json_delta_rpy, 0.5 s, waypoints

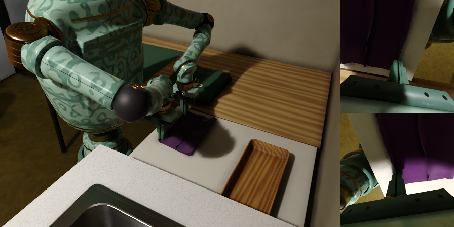R 271 60 793, 3 0 -100, 100 5 3, 2. L 257 250 793, 2 1 -100, -100 -5 -2, 2. Base. Camera 748 -608 1455, -45 69 -56, 83 55 0

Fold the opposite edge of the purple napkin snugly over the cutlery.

{"right": {"position": {"x": 2.4, "y": -0.3, "z": -2.4}, "rotation": {"roll": -0.1, "pitch": 0.3, "yaw": -0.1}, "grip": 0.01}, "left": {"position": {"x": 2.1, "y": 0.7, "z": -2.4}, "rotation": {"roll": 0.0, "pitch": -0.1, "yaw": 0.0}, "grip": 0.01}, "base": {"forward": 0.1, "left": 0.0, "turn_left": 0.0}}
